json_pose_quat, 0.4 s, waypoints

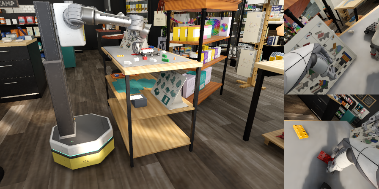R 590 142 870, 0 0 -100, -35 94 0, 4, tips 17 37 123, 18 68 124, 7 47 80, -11 44 71. L 612 343 990, 0 0 -100, -100 0 0, 5, tips 17 -35 122, 18 -66 124, 7 -47 80, -11 -43 71. Base. Camera 85 -1538 1167, 29 88 -38, 95 -32 -2
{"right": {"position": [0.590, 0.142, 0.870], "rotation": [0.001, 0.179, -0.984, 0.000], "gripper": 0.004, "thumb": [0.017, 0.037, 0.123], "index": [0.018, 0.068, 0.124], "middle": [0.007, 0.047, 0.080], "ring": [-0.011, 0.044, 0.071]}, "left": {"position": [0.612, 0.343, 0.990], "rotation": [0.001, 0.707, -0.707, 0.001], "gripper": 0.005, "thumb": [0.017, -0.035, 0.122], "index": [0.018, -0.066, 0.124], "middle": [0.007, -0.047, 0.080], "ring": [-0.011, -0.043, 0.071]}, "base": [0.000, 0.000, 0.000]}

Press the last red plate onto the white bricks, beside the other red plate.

{"right": {"position": [0.594, 0.134, 0.901], "rotation": [0.001, 0.157, -0.988, 0.000], "gripper": 0.000, "thumb": [0.017, 0.045, 0.119], "index": [0.019, 0.059, 0.120], "middle": [0.007, 0.047, 0.075], "ring": [-0.011, 0.044, 0.066]}, "left": {"thumb": [0.017, -0.034, 0.122], "index": [0.018, -0.066, 0.123], "middle": [0.006, -0.047, 0.080]}}
